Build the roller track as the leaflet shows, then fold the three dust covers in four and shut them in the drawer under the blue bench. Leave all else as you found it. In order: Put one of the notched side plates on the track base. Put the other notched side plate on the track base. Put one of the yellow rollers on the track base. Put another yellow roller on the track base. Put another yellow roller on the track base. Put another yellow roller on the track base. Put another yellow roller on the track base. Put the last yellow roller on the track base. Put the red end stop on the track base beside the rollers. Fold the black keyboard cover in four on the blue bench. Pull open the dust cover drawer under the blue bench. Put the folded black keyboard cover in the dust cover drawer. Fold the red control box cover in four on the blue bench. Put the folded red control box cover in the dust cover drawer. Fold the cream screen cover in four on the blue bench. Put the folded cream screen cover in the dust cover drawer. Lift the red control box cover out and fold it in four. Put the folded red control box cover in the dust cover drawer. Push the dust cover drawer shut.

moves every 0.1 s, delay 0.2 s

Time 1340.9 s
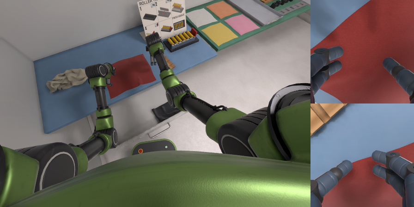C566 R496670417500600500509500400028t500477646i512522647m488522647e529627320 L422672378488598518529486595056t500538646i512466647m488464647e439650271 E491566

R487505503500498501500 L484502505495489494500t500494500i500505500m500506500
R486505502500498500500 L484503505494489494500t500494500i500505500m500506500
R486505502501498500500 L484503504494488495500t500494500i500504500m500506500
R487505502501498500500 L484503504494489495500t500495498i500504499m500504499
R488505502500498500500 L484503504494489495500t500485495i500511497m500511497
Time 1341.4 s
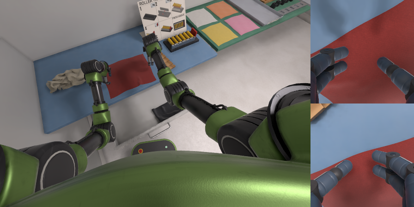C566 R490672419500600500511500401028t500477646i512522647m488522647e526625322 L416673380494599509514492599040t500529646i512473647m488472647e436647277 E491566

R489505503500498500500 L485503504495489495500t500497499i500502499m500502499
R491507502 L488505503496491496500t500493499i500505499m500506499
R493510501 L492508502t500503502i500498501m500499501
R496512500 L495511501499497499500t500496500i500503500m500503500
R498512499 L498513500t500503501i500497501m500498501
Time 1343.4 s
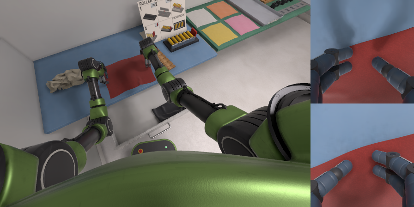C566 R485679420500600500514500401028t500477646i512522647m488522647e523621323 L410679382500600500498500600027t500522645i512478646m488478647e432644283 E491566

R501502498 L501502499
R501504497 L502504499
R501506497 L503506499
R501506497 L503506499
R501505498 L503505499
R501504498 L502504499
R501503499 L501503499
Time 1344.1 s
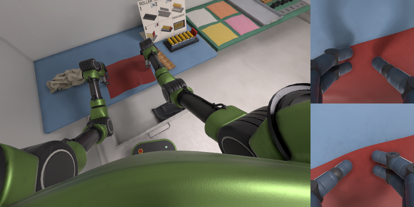C566 R485680420500600500514500401028t500477646i512522647m488522647e524622323 L410681382500600500498500600027t500522645i512478646m488478647e433644283 E491566

R501503499 L501502499
hold
L501501499
hold
hold
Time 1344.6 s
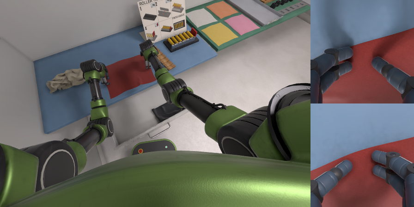C566 R485682420500600500514500401028t500477646i512522647m488522647e524622323 L410682382500600500498500600027t500522645i512478646m488479647e433645283 E491566

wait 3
R501501499
hold
Li500500501
hold
Ri500499500
hold
hold
Rt500507498i500495499m500495499 Lt500494499i500505499m500505499
Rt500514495i500490497m500489497 Lt500488496i500510497m500509497
Rt500517494i500487496m500486496 Lt500485494i500513496m500512496
Rt500511496i500491497m500491497 Lt500491497i500508498m500508498
Rt500490504i500506502m500507502 L500499499t500509504i500493503m500494503
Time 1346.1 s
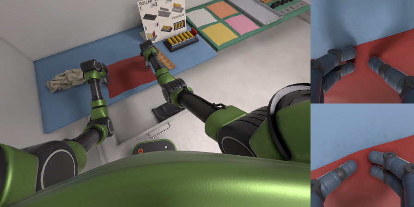C566 R485683420500600500514500401012t500487642i512515645m488515645e524622323 L410682382500600500498500600012t500514643i512485645m488485645e433645283 E491566

Rt500488505i500508503m500508503 Lt500510505i500492503m500493503
hold
Rt500496502 Li500495501m500497501
Rt500500501i500499501m500499501 Li500497501
Rt500506498i500496499m500495499 Lt500496499i500503500m500503500
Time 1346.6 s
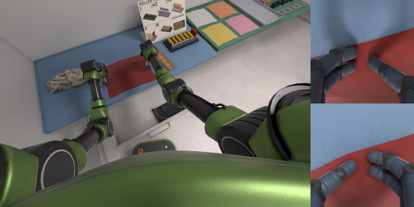C566 R485682420500600500514500401017t500483645i512517646m488517646e524622323 L410682382500600500498500600016t500517645i512484646m488484646e433645283 E491566

Rt500514494i500489496m500488496 Lt500490496i500508498m500507498
Rt500518492i500486495m500486495 Lt500486494i500511496m500511496
Rt500494503i500503502m500503502 Lt500490496i500508497m500508497
Rt500489505m500507503 Lt500508504i500495502m500495502
Rt500490505i500506503m500506503 L501499499t500508504i500495503m500495503
R501500498 Lt500508504i500495503m500495503
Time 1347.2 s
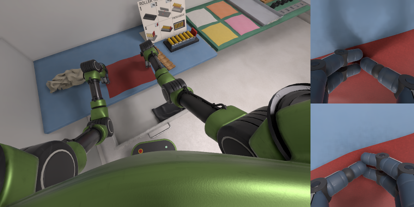C566 R485683420500600500514500401000t500495640i512507643m488507644e524622323 L410683382500600500498500600000t500505640i512493643m488493643e433645282 E491566

Rt500500501m500499500 Lt500504502i500497502
Rt500507497i500495498m500494498 Lt500499500i500500501m500500501
Rt500514494i500489496m500489496 Lt500491497i500506498m500507498
Rt500515493i500487495m500487495 L501502499t500484492i500512495m500513495
Ri500491497m500492497 Lt500486493
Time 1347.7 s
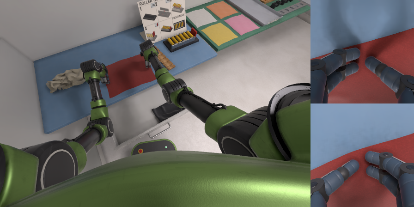C566 R485682420500600500514500401007t500488644i512512646m488511646e524622323 L410682383500600500498500600007t500512644i512489646m488488646e433645283 E491566

Rt500505498 Lt500490495i500509496m500509496
Rt500493504i500505503m500504503 Lt500508505i500495503m500495503
Rt500498502i500501501m500500501 Lt500505503i500498502m500498502
Rt500493504i500505503m500505503 Lt500508504i500494503m500495503
R500500499t500501500i500498500m500498500 Lt500497499i500502500m500502500
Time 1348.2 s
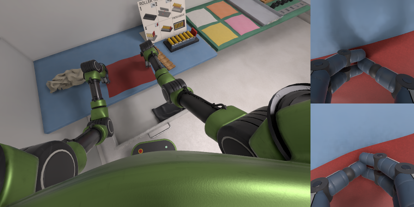C566 R486683419500600500514500401000t500496641i512505644m488505644e524622323 L411683382500600500498500600000t500503641i512495644m488495644e433645282 E491566

Rt500498502i500500502m500500502 L500501499t500485492i500511495m500511495
Rt500502501i500498501m500497501 Lt500475485i500519490m500519490
Ri500498501 Li500518490m500518490
Rt500503501i500496501m500496501
Rt500504500m500496500 Lt500483489m500516491
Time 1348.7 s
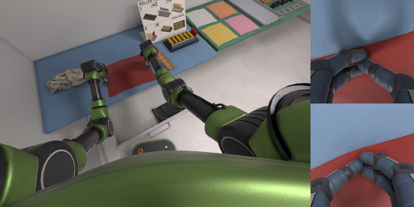C566 R485682420500600500514500401000t500493645i512505646m488504646e523622323 L410683382500600500498500600000t500500640i512498643m488498643e433645283 E491566

Rt500505500i500496500 Li500516492
Rt500509496i500493497m500493497 Lm500516491
Rt500520489i500484492m500484492
Rt500529480i500476486m500476486
Rt500529479i500476485m500476485 Lm500516491
Rt500527481i500478486
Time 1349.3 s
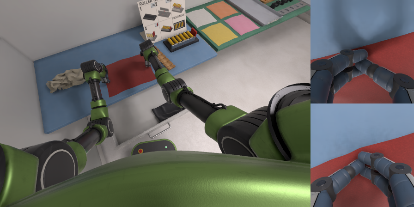C566 R485682420500600500514500401000t500496645i512502647m488501647e523622324 L410683383500600500498500600000t500499640i512499643m488499643e433645283 E491566

R501500499t500522485i500481489m500481488
hold
Ri500483489
hold
Rt500522485i500483489
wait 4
R501496499 L501496499
R501492499 L501492499
R501488499 L501488499
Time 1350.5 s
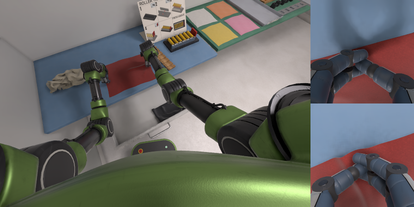C566 R485683419500600500514500401000t500502642i512496643m488496644e524622323 L410683382500600500498500600000t500499640i512499643m488499643e433645282 E491566

R501486499 L501486500
R501483499 L500483500
R501481499t500521485 L500480500
R501477499t500492504i500508503m500508503 L500478499t500487493i500512494m500512494
R501475499i500509503m500509503 L501475499t500493496i500507497m500507497
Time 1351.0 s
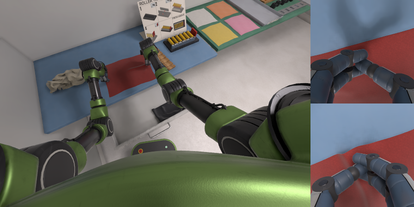C566 R486678419500600500514500401000t500502641i512496643m488496644e524622323 L410679382500600500498500600000t500499640i512499643m488499643e433644283 E491566

R500473499i500508503 L501474499t500498499i500502499m500503499
R501474498t500495502i500505502m500505502 L501474499t500504502i500498501m500499501
R500481499t500494502i500505502m500505502 L501481499t500507503i500495502m500496502
R501489499t500493502i500506502
Rt500493502m500505502 L501495499m500497501
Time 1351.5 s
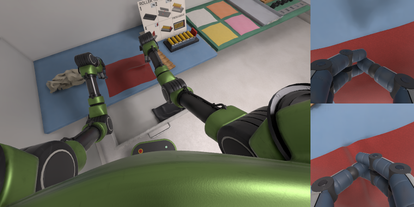C566 R485669419500600500514500401000t500501642i512500645m488500645e524622323 L410669382500600500498500600000t500502642i512497645m488497645e432643285 E491566

Rt500493502
Rt500494502 Lt500491495i500507496m500507496
Rt500494501 Lt500480488i500516491m500516491
Lt500476484i500520489m500520489
Rm500506502 Lt500484490i500513493m500514493
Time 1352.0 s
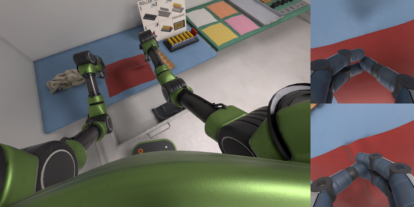C566 R486668419500600500514500401000t500500642i512500644m488500645e523621323 L411668382500600500498500600000t500504642i512496644m488496645e432643286 E491566

R500498499t500494502 Lt500510506i500495504m500495504
Rt500493502i500507503 Lt500509506i500496504m500495504
Ri500508503m500507503 Li500496503
Rt500493502m500508503 Lt500506502
Rt500493502 Lt500494496i500506497m500507497
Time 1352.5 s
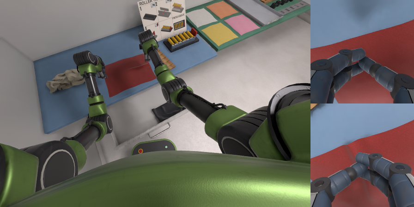C566 R485667419500600500514500401000t500499641i512499644m488499644e523621323 L411668382500600500498500600000t500506644i512495647m488495647e432643286 E491566

Lt500482489i500516492m500516491
Rt500493502 Lt500474483i500522487m500523487
R501500499t500492502 Lt500478486i500519489m500519489
R501502499t500490503i500512504m500511504 L501502500t500490493i500509494m500509494
R501504499t500484503i500517504m500517504 L500504501t500506502i500493501m500493501
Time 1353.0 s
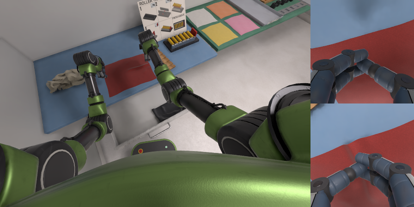C566 R485667419500600500514500401000t500498640i512499644m488499644e523621323 L411668382500600500498500600000t500500640i512500644m488501644e432643286 E491566

R501506500t500482504i500520505m500519504 L500506502t500515505i500486503m500485503
R501507500t500487502i500514502m500513501 L500506503499500500500t500516505i500486503m500485503
R500507500499500500500t500495501i500506500m500506500 L500506503t500514503i500488502m500488502
R500506500t500497501i500504499m500504499 L501506503t500509501i500491501m500492501
R500506500t500499501i500502499 L501506502t500504500i500495500
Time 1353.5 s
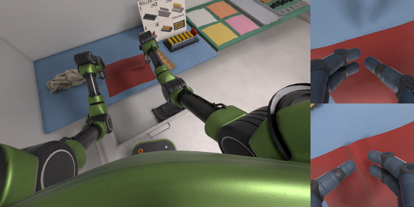C566 R485669420500600500514500401020t500480643i512518648m488517648e523621323 L410670383500600499498501600010t500514644i512488647m488487647e432643286 E491566

R501507500t500497501i500503500m500503500 L501507502t500504501i500496500m500495500
R501507500t500498501i500502500m500502500 L500507502m500497500
R501507500t500497501i500503500m500503500 L500507502t500504501i500496500m500496500
R501507500 L500506503499500500500
R500506500t500497501i500504500m500504500 L500506502t500504500i500496500m500497499
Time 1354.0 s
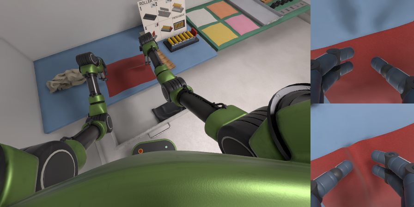C566 R485672420500600499514499401027t500477645i512521647m488521647e523620324 L410673384500600499498501600025t500521645i512480647m488480647e432642287 E491566

R500507500499500500500t500498500 L500506502
R500507500t500496500i500504500m500504500 L500506502t500504500i500496500m500496500
R501507500t500498500i500502499m500502499 L500506503
R501506500t500497500i500503499m500503499 L501507503t500503500i500497500m500496500
R501507500 L501507502
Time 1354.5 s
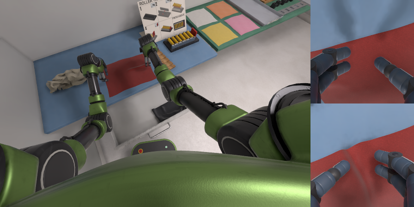C566 R485675421500600498514498401036t500473645i512526647m488526647e523620325 L410675385500600498498502600035t500527646i512475647m488475647e432642288 E491566

R501507499 L501508501
R501508499 L501508500
R501508499 L501509500
R500509499 L501509499
R500508499 L500508499
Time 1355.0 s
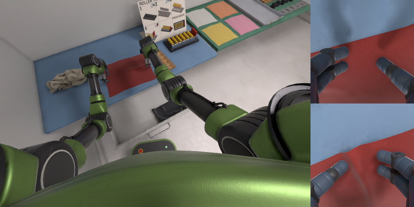C566 R485679421500600498514498401040t500471645i512528646m488528646e523619325 L410679386500600498498502600040t500529646i512473647m488472647e432642288 E491566

R500507499 L500506499
R501504499 L500504499
R501504498 L501503499
R501503498 L501503499
hold
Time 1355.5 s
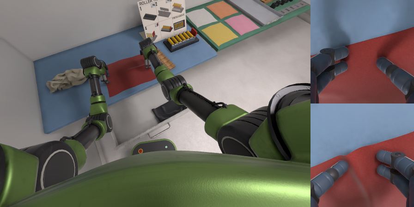C566 R485682421500600498514498401040t500471645i512528646m488528646e523618326 L410682386500600498498502600040t500529646i512473647m488472647e432642287 E491566

L501501499499500500500
hold
hold
hold
Rt500501500 Lt500499500i500502500m500501500
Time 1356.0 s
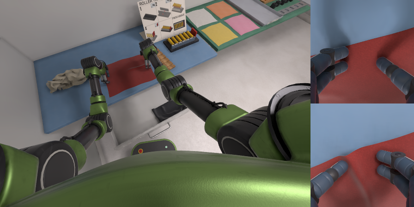C566 R485682421500600498514498401041t500471645i512528646m488528646e523619326 L410682387500600498498502600040t500529645i512473647m488472647e432642288 E491566

Rt500509498i500493499m500494499 Lt500494499i500506499m500505499
Rt500517495i500487497m500487497 Lt500489497i500509498m500509498
Rt500520493i500485496m500484496 Lt500487497i500510498m500509498
Rt500512497i500489498m500489498 Lt500493498i500506498
Rt500503500i500496500m500496500 Lt500498500i500503500
Rt500495503i500502502m500503502 Lt500502502i500499501m500499501
Rt500489505i500508503m500508503 Lt500506503i500495502m500496502
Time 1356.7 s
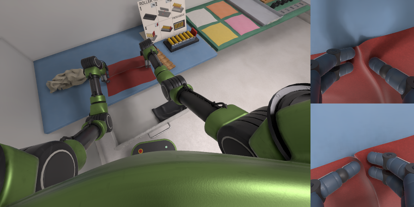C566 R485683421500600498514498401007t500490640i512514643m488514643e523619325 L410683386500600497498503600018t500517643i512482645m488481645e432642288 E491566

Rt500486505i500510503m500510503 Lt500507502i500493501m500495502
Rt500490503 Lt500507502m500496501
R501500499t500492502 Lt500507501
Rt500494501i500502500 Lt500506501
Rt500495501
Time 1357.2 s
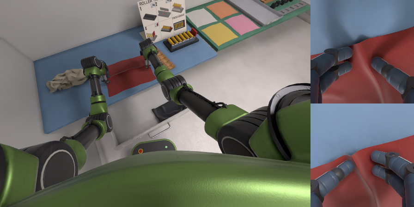C566 R485682421500600498514498401027t500478645i512522647m488522647e523619326 L410682387500600497498503600028t500522645i512477646m488477646e432642288 E491566

Rt500501500i500498500m500498500 Lt500502501
Rt500506499i500495499m500495499 Lt500495499i500504499m500504499
Rt500510497i500492498m500492498 Lt500488497i500509498m500510498
Rt500511497i500492498m500492498 Lt500482493i500513496m500514495
Rt500509497i500493498m500493498 Lt500487496i500510498m500511497
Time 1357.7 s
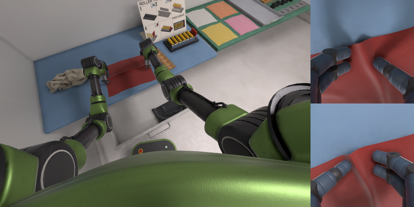C566 R485682421500600498514498401028t500477645i512522647m488522647e523619326 L410682387500600497498503600030t500524645i512477646m488477646e432642288 E491566

Rt500504499i500496499m500496499 Lt500495499m500505499
Rt500501501i500498500m500499500 Lt500504503i500499502m500498502
Rt500493503i500505502m500505502 Lm500498502
Rt500493503i500505502m500505502 Lt500504503i500497502m500497502
Lt500503502
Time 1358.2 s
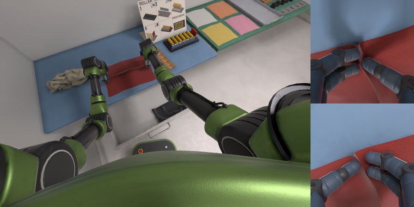C566 R485683421500600498514498401008t500488642i512513644m488513644e523619325 L410683386500600497498503600004t500510641i512488644m488489644e432642288 E491566

Rt500495502 Li500498501
Lm500499501
R501501499 Lt500502501
Rt500496501
hold
Rt500499501i500499500m500499500
Rt500503500i500498500m500498500 Lt500502501
Rt500500501i500500501m500500501 L500501500m500499500
Rt500505498i500497499m500497499
Rt500501500i500499500m500499500 Lt500501501m500501500
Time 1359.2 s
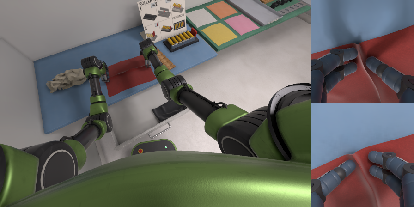C566 R485682421500600498514498401018t500482645i512517646m488517646e523618326 L410682387500600497498503600012t500514644i512485646m488486646e432642288 E491566

Rt500502499i500498499m500497499 Lt500499500i500502500m500503500
Rt500510496i500491497m500491497 Lt500492497i500507498m500508497
Rt500519491i500484494m500484494 Lt500486494i500512496m500512495
Rt500522488i500482492m500482492 Li500511496m500511496
R501499499t500518490i500485493m500484493 L501500499t500490495i500509496m500509497
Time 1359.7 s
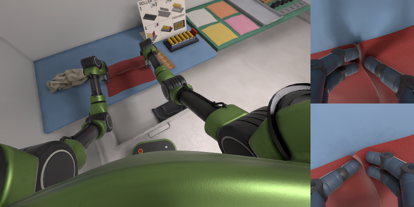C566 R485683421500600498514498401004t500490642i512511645m488511645e523618326 L410683387500600497498503600003t500509643i512489645m488490645e432642288 E491566

Lt500490496i500508497
R501500499t500517491i500486494m500484493 Lt500485493i500512495m500512495
Rt500518490i500485493 Lt500484492i500513495m500513494
Rm500483492 Lt500480488i500517492m500517492
L500500499t500480487m500518491
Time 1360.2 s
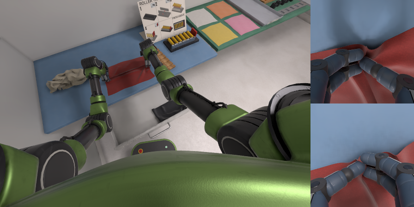C566 R485683421500600498514498401000t500495640i512506643m488507644e523619326 L410683387500600497498503600000t500505642i512493644m488494644e432642288 E491566

Ri500484492 Li500517491
hold
Rt500518489 Lt500480487
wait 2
R501497499 L501497499
R501494499 L501494499
R501490499 L501491499
R501488499 L500488499
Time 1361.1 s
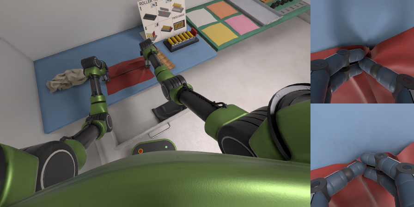C566 R485683421500600498514498401000t500496640i512506643m488507644e523618326 L410683387500600497498503600000t500504641i512494644m488495644e432642288 E491566

R501486498 L500486499
R501484498 L500484499
R501481499 L501481499
R501479499 L501479499
R501477499 L501477499
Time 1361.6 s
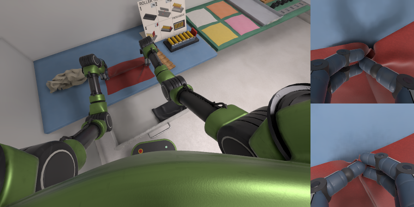C566 R485678421500600498514498401000t500496640i512506643m488507644e523619325 L410678386500600497498503600000t500504641i512494644m488495644e432641288 E491566

R501477499 L501478499
R501483499 L500483499
hold
L500495499
hold
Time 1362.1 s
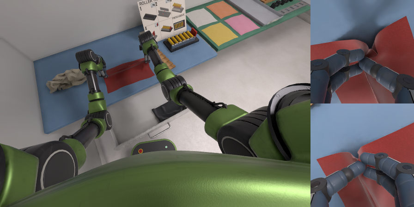C566 R485671421500600498514498401000t500496640i512506643m488507644e523619325 L410671386500600497498503600000t500504641i512494644m488495644e431640290 E491566

hold
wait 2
R497492502503499503500 L500492499502501502500
R494485506505499505500 L498485498504501503500
R491479509508499507500 L497479498505501505500
R489476510509499508500 L497477497505501505500
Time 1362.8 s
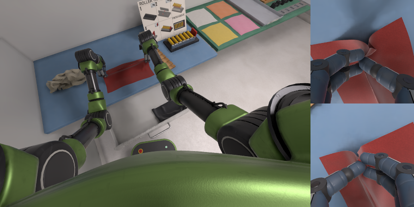C566 R484669421499600499515499401000t500496640i512506643m488507644e523619325 L410669386500600498498502600000t500504641i512494644m488495644e431640290 E491566

R489476510509499509500 L497476497505501505500
R489476510509499509500 L497476497505502505500
R489477510509499509500 L497476497505502505500
R488476510509499508500 L497477497505502505500
R488477511509499508500 L497477497505501505500
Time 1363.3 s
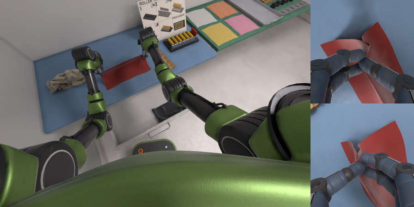C566 R480661426488599510515512402000t500496640i512506643m488507644e524620324 L408661386493600505500495600000t500504641i512494644m488495644e432641289 E491566

R486478511509499508500 L496478497505501504500
R484480512509498508500 L495479497505501504500
R482481512508498507500 L493481496504500504500
R480483513507498506500 L492483496504500504500
R479484513506498505500 L492484495504499504500
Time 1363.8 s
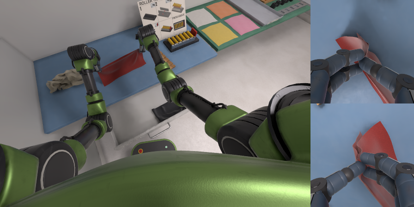C566 R474652431478595521515525404000t500496640i512506643m488507644e524621324 L406652385487598512502488599000t500504641i512494644m488495644e432642288 E491566

R478485513506498505500 L492485495504499504500
R477485513507497505500 L491485495504499504500
R477486513507497505500 L491485495504499504500
R478485514507497505500 L491485495504500504500
R478485514506498506500 L491486495503500504500
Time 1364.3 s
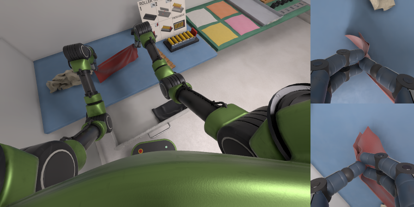C566 R465647436471591528516534407000t500496640i512506643m488507644e521617326 L403646384482597517502483599000t500504641i512494644m488495644e432642287 E491566

R479486513506498505500 L492486495503500503500
R485489509 L494490496502499503500
R492493504503499502500
hold
hold
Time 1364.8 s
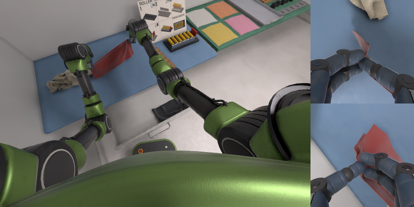C566 R456642442465587534517542411000t500496640i512505643m488507644e518611329 L399642383478595521502479598000t500504641i512494644m488495644e431642286 E491566

hold
hold
hold
hold
hold
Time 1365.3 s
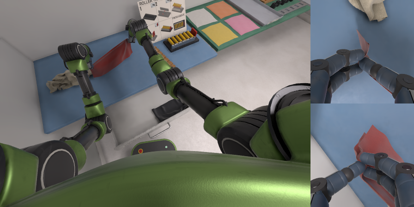C566 R456641442464587535517543411000t500496640i512505643m488507644e517610329 L399641383477595521502479598000t500504641i512494644m488495644e431643286 E491566

hold
hold
hold
hold
hold
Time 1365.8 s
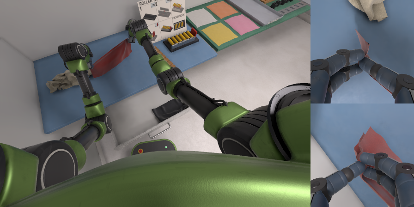C566 R456641442464587535517543411000t500496640i512505643m488507644e517610329 L399641383477595521502479598000t500504641i512494644m488495644e431643286 E491566

hold
hold
hold
hold
hold
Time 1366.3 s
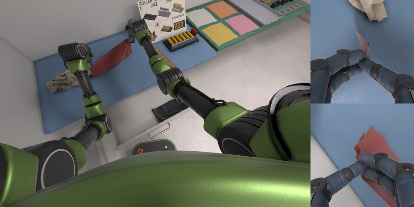C566 R456641442464587535517543411000t500496640i512505643m488507644e518610329 L399641383477595521502479598000t500504641i512494644m488495644e431643286 E491566

hold
hold
hold
hold
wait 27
R508503495 L506504494500501499500
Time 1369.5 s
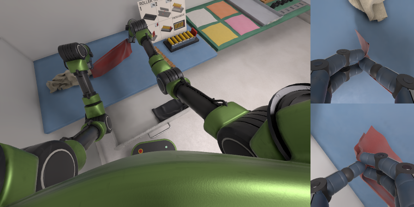C566 R456641442464587535517543411000t500496640i512505643m488507644e518610329 L399641383477595521502479598000t500504641i512494644m488495644e431643286 E491566

R513508490499501499500 L511508489499501499500
R517512485 L516512484499502499500
R519513483498500498500 L518512483
R520513482498500498500 L519513482499502500500
R520513483498500498500 L519514482498502499500
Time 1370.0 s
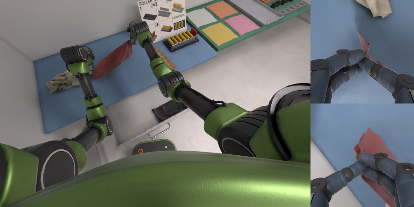C566 R459644439464587534517542411000t500496640i512505643m488507644e519614328 L402644380478595521503479598000t500504641i512494644m488495644e432644284 E491566

R520514483498500498500 L518514482
R520515483498500498500 L518515482498502499500
R520516483498500498500 L518516482
R520517483498501498500 L518517482498502499500
R519518483498501497500 L518518482
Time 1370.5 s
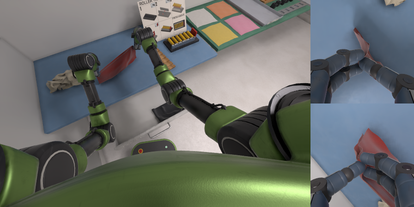C566 R465649433466589532518539410000t500496640i512505643m488507644e523622322 L409649374479596520505481598000t500504641i512494644m488495644e436648277 E491566

R519519483498501497500 L518519482498502499500
R519520483498500497500 L518520483498502499500
R519520483497500497500 L517520483498502499500
R519520483 L517520483498502499500
R519520483497500498500 L517520482498502499500
